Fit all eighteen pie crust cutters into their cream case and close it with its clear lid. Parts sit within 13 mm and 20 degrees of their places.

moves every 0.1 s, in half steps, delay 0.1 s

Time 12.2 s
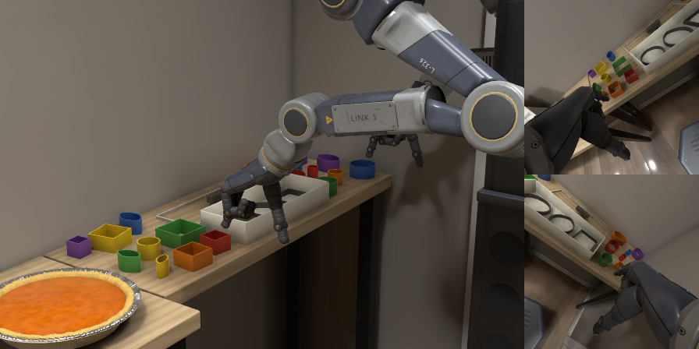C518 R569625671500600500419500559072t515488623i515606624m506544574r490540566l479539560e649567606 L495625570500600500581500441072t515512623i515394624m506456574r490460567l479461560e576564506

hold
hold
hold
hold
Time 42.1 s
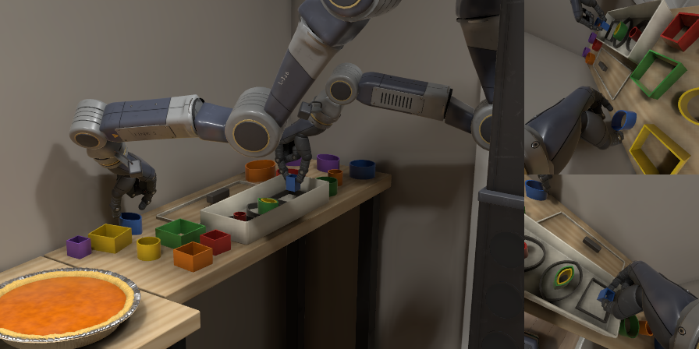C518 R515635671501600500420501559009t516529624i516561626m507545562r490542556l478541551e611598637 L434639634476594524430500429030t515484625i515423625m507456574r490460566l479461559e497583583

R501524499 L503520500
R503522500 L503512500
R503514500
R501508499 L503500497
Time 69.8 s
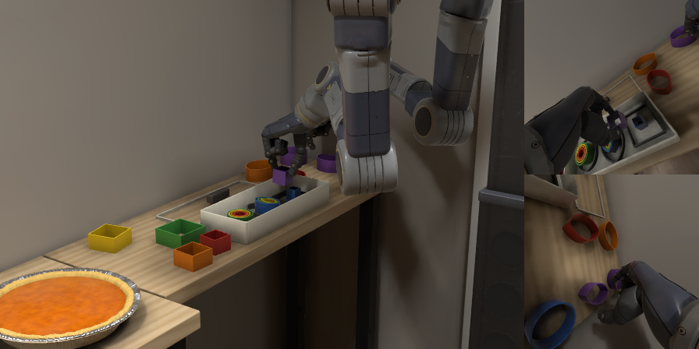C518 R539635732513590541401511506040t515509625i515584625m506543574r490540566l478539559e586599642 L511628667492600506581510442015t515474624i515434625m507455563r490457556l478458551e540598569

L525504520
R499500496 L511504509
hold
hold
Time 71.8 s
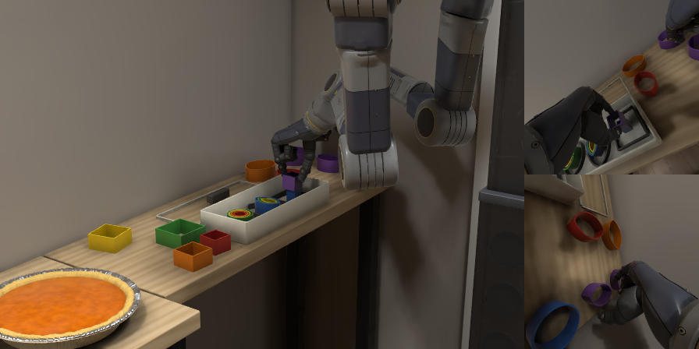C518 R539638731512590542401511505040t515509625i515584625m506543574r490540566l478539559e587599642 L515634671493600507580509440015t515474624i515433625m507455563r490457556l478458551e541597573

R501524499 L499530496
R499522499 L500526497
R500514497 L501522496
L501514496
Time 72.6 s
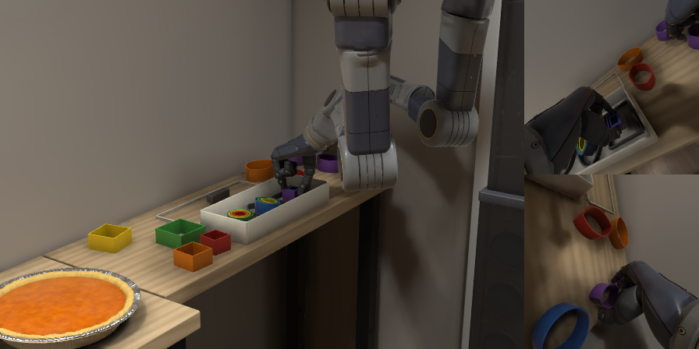C518 R539644731512590542401511505040t515509625i515584625m506543574r490540566l478539559e588599641 L515642671493600506580509440015t515474624i515433625m507455563r490457556l478458551e541597572

Rt500504500 Lt500497499i500503499
Rt500504500i500495500 Lt500501500i500499500
Rt500504500i500495500 Lt500502500i500498500
Rt500503500i500495500 Lt500503500i500497500
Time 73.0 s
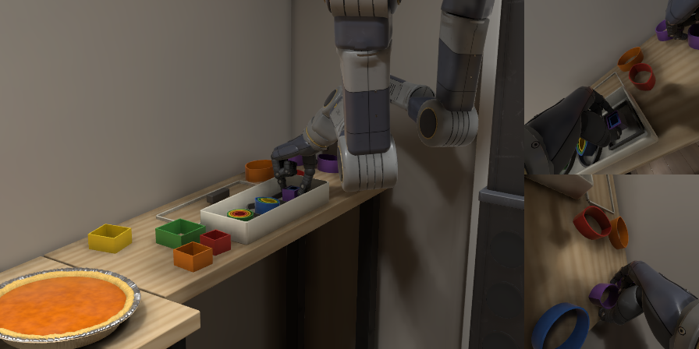C518 R539644731512590542401511505033t515513625i515579625m506543574r490540566l478539559e588599641 L515642671493600506580509440017t515476624i515432625m507455563r490457556l478458551e541597572

Rt500499500i500499500 Lt500504500i500496500
Rt500505500i500496500m500500499r500500499l501500499 Lt500504500i500494500m500501505r500502504l501502503
Rt501510499i501492499m500500497r500500497l501500497 Li500496500m500502507r500501503l500501503
Rt501512499i501490499 Lm500501507r500502506l500501504
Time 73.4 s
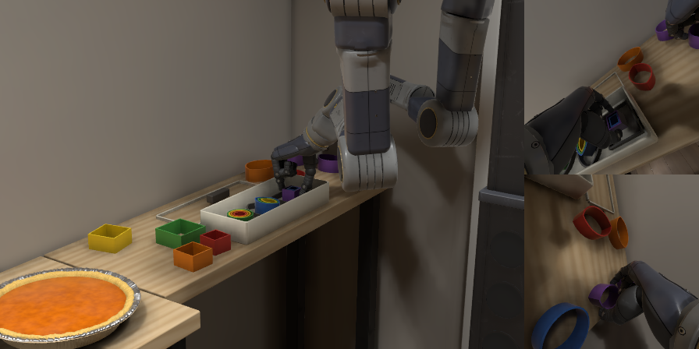C518 R539644731512590542401511505032t515513625i515577625m507543573r490540565l479539559e588599641 L515642671493600506580509440024t514480624i515426625m507456566r490458558l478459553e541597572

Rm500500497r500500497l501500497 Lm500500506r500501504
R500494497t500512498i501487498m500500497r500500497 L500496497r500500504
R500476497m500500497l501500498 L500478497m500499503r500500502l501502503
R500454497m500500497r500500497l500500498 L500462497r500500502
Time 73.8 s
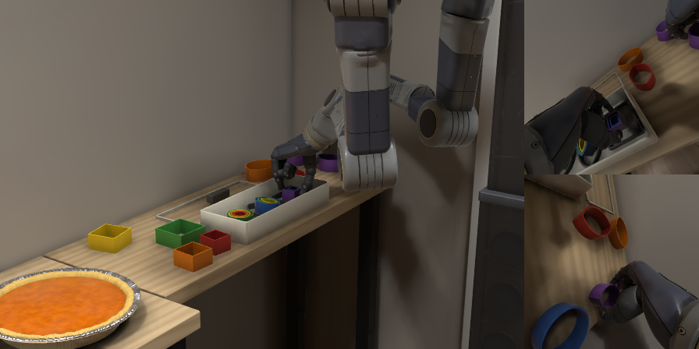C518 R539643731512590542401511505030t515515624i515577625m507543569r490540561l479539555e588599641 L515641671493600506580509440025t514481624i515425625m507457573r490459563l478460556e541597572

R499438496 L494456491500502500500r500500502l501501503
R496436490500498500500m500500497r500501497l500500498 L483462486r500500502
R486454469500496500500 L454478470499502499500r500501501
R473476442500492500500 L428492453497504497500
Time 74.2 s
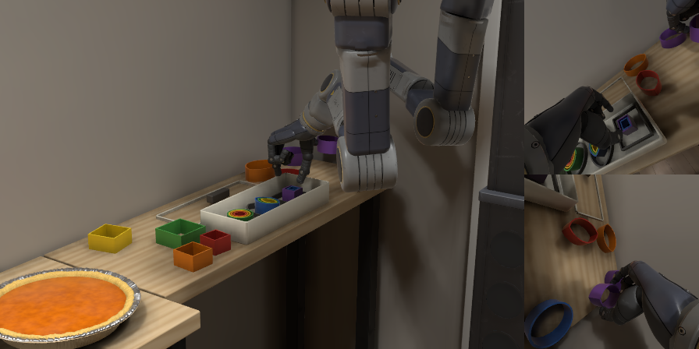C518 R538630730511590542401511504030t515515624i515577625m507543566r490540558l479539553e587599642 L512633669493600506579509439025t514481624i515425625m507456574r490459566l479461559e540597572

R464490418500490500500m500501498r500501499l500501499 L418498440497506497500
R458496406500490500500 L417500433500506497500
R454500402500490500500 L421500426499504499500
R454500402500490500500t501512499m500501499r499501499l500501499 L430498420497504497500
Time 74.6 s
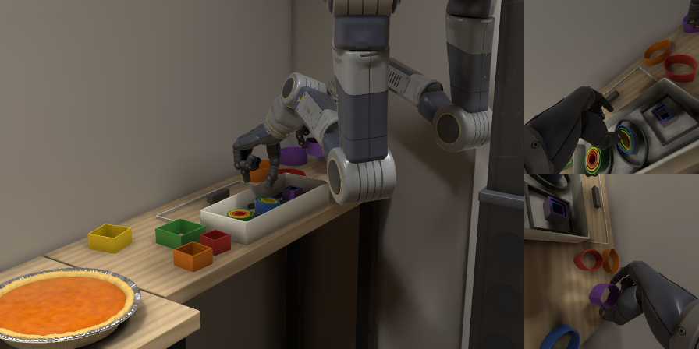C518 R530629712509590543401511497031t515515624i515577625m507544563r490541557l478540552e595600637 L494632656496600505577506436025t514481624i515425625m507456574r490460566l479461559e537599563

R455500404500490500500 L441498415497504497500
R457500402500490500500 L451500408497504497500
R457498402499490501500 L461500401496506499500
R455498404499488501500 L467500395496506499500
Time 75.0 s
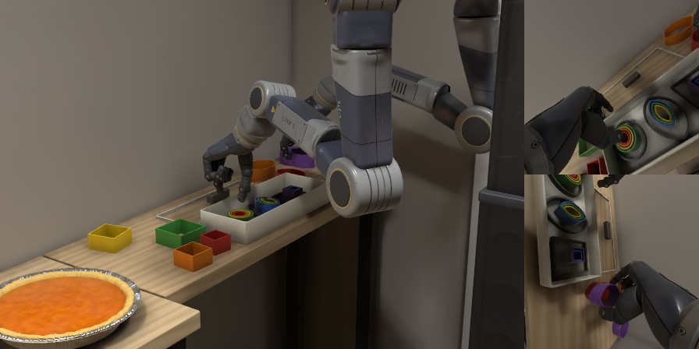C518 R520629691506590544401511490031t515515624i515577625m507545563r490542556l478541551e605599635 L482632636498600503575503434025t514481624i515425625m507456574r490460566l479461559e537600551

R455498404500488500500 L475500395499504499500
R455500404500490500500 L482500402499504499500e509484424
R455500404500490500500 L489508424497504497500
R457500405499490501500 L493514448497504497500
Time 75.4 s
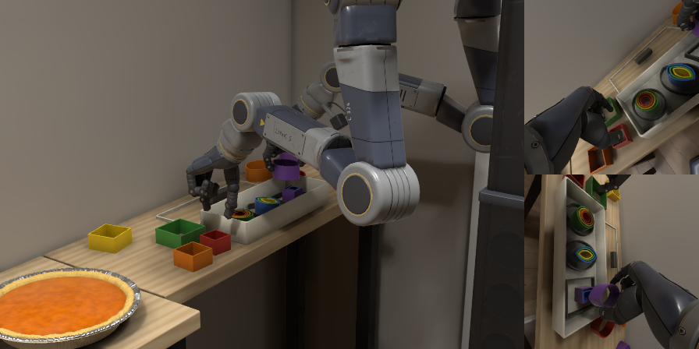C518 R510629670502590544402511482031t515515624i515577625m507545563r490542556l478541551e606599637 L477633615499600501572501431025t514481624i515425625m507456574r490460566l479461559e540597534

R461500418499490501500 L497520472
R471502433500490500500 L501520490
R482502456500492500500 L503512497
R492504474
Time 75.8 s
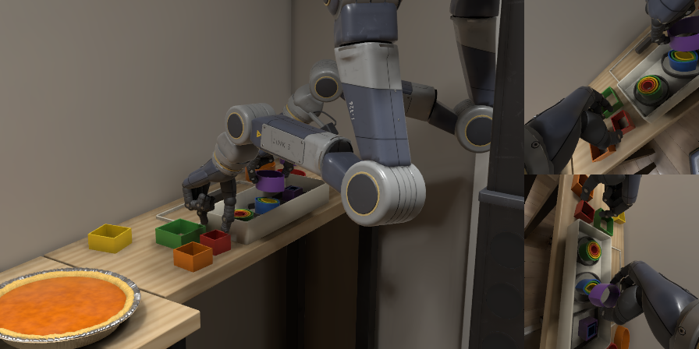C518 R502629653499590544404511475031t515515624i515577625m507545563r490542556l478541551e602600639 L476637609500600500571500430025t514481624i515425625m507456574r490460566l479461559e541595528

R497502489
hold
hold
hold
hold
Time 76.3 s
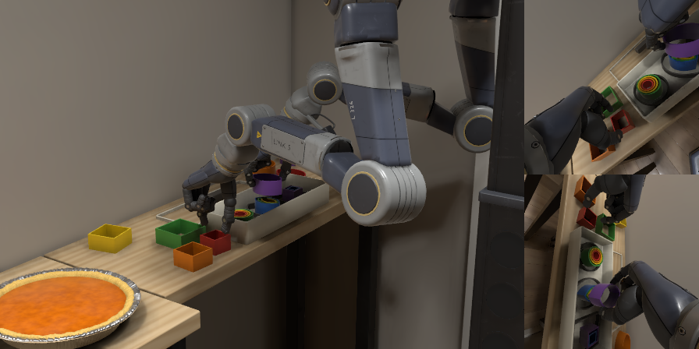C518 R501630651498590544404511474031t515515624i515577625m507545563r490542556l478541551e601600639 L476637609500600500571500430025t514481624i515425625m507456574r490460566l479461559e541595528

L503500500
R503500503 L503500503
hold
L504498501
hold
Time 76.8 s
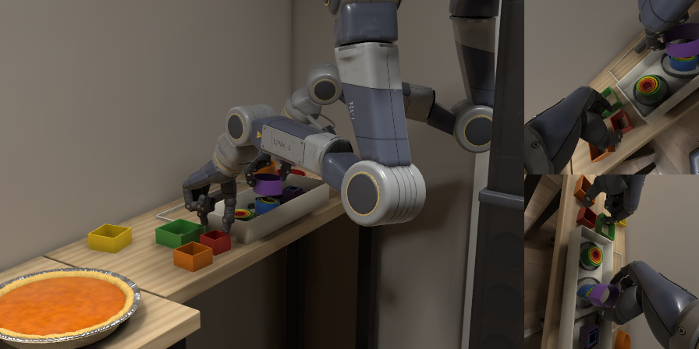C518 R501630651498590544404511474031t515515624i515577625m507545563r490542556l478541551e601600639 L477637610500600500571500430025t514481624i515425625m507456574r490460566l479461559e541595528

hold
R503506500 L501500499t500504500i500497500
R503514500500502503500 L501502499
R503516500500504503500 L501504499
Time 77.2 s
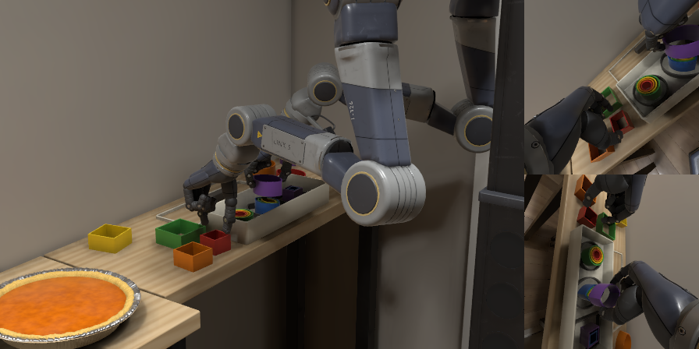C518 R501631651498590544404511474031t515515624i515577625m507545563r490542556l478541551e601600639 L477637610500600500571500430028t514483624i515424625m507456574r490460566l479461559e541595528

R501516499 L503506500
R501518499 L500508500
R503518500 L500510500
R503522500501502501500 L501516499
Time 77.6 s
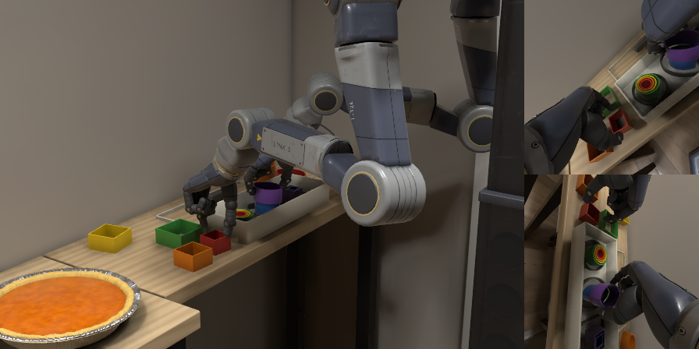C518 R501635651498590544404510476031t515515624i515577625m507545563r490542556l478541551e602600639 L476639610500600500571500430030t514485624i515422625m507456574r490460566l479461559e541595528

R504526499 L503524500
R503524497499502501500 L501522499
R503522500 L501512499
R503516500 L503506500
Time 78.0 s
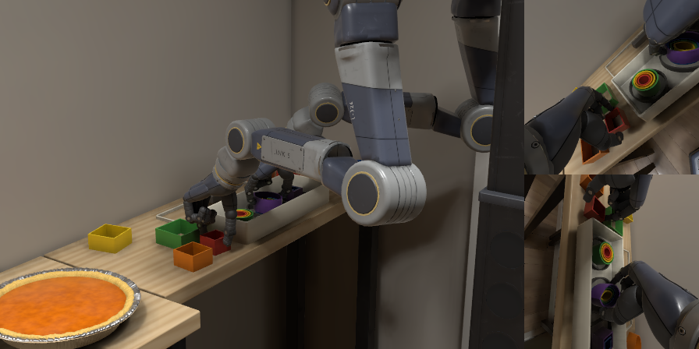C518 R501640651498590544403509477031t515515624i515577625m507545563r490542556l478541551e604600639 L476643610500600500571500430030t514485624i515422625m507456574r490460566l479461559e541595528

R503508500 L503502500
hold
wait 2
Rt500506499i501493499 Lt500494500i500505500
Rt499500500i500499500
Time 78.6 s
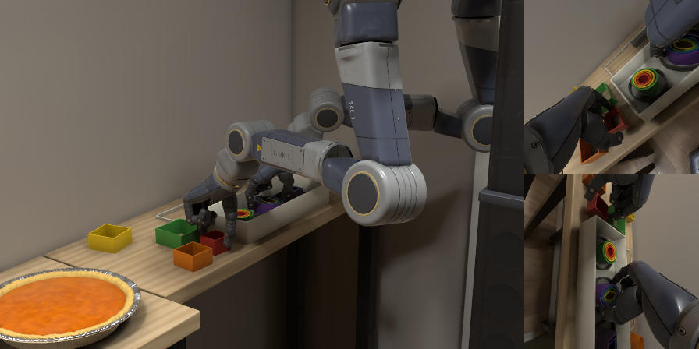C518 R502642651498590544403509477031t515515624i515577625m507545563r490542556l478541551e604600639 L477644610500600500571500430030t514485624i515422625m507456574r490460566l479461559e541595528

Rt500499500i500502500 Li500505500
Rt500498500i500503500 Lt500496500i500505500
Rt500497500i500504500 Lt501499500i501503500
Rt500495500i500506500m500499503r500499502l500499501 Lt501494499i501506499m500500499r500500499l500499499
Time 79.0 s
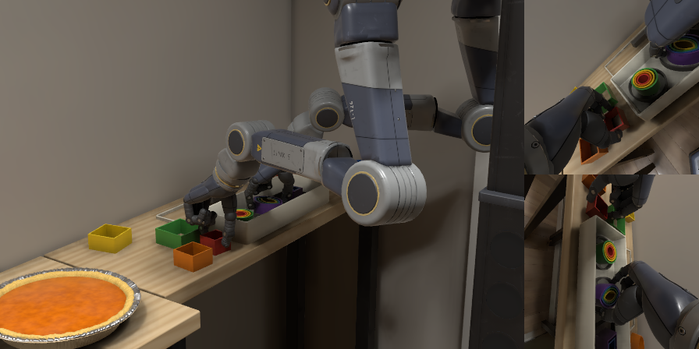C518 R502642651498590544403509477034t515513624i515579625m507545563r490542556l478541551e604600639 L477644610500600500571500430023t514480624i515427626m507456574r490460566l479461559e541595528

Rm500499506r501497503l501497503 Lt501490498i501510498m500500497r500500497l500500497
Rt500498500r500499506l501499505 Lt501489498i501511498l501500497
Ri500505500m500500506r500500504l501500504 Lt500488498i501512498m500500497r500500497l501500497
Ri500505500m500500505r500499503l500500502 Lm500500497r500500497
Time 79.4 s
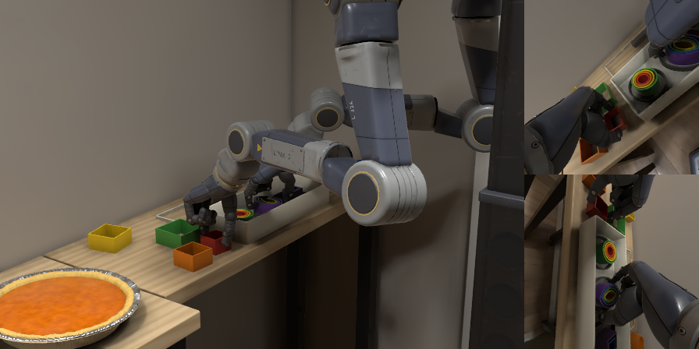C518 R502642651498590544403509477040t515508624i515582625m507544568r490540560l479539554e604599639 L477644610500600500571500430021t515479624i515428625m507456572r490460563l479461557e541595528

R500490500i500506500m500499505r500500502l500500502 L501486499t501488498m500500497l500500498
R500470500r500500502 L501464499m500500497r500500497l500500498
R503456503i500502500r500500502l500500502 L503446500
R506456509497498500500i500498500r500500502 L503436503499502501500m500500497r500499497l500499498
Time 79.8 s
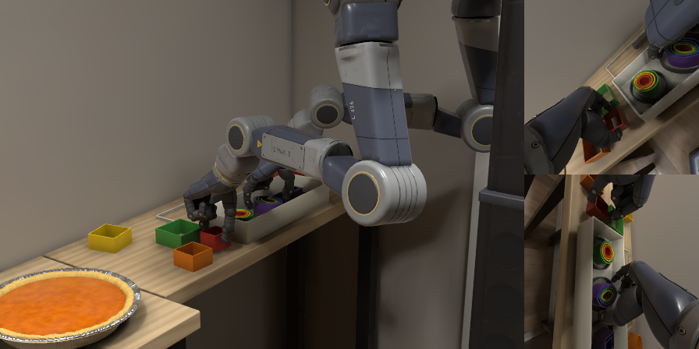C518 R501639651498590544403509477042t515508624i515587625m507543574r490540563l478539557e604600639 L477640610500600500571500430021t515478624i515428626m507456568r490460560l479461554e541595528

R511468534490494499500r500500502l501500502 L511444514499510501500
R521484569482490498500 L527466536500522500500m500500497
R528494594477488497500 L541484555500532500500m500499498r500499499l500499499
R532498606477488497500 L546494567500536500500
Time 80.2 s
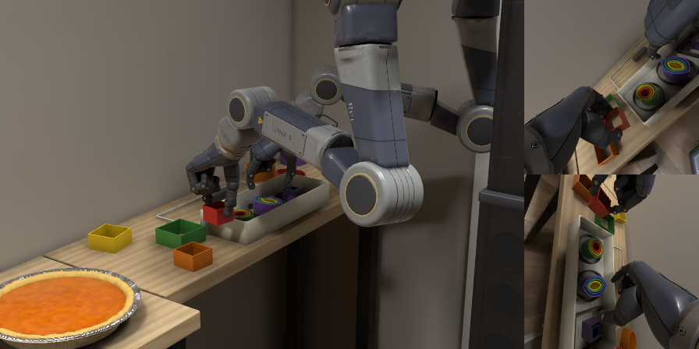C518 R504633659497593537404508472041t515508624i515585625m507543574r490540566l479539559e603600638 L479629613500600500565500424021t515478624i515428626m507456565r490459557l479460552e540596532

R532498609477488497500 L549498572501536499500
R532498609476486498500 L548500571501536499500m500500499r499499499l500499499
R529498606477486497500 L548500568500536500500
R528498602477486494500e405484552 L546498567500538500500
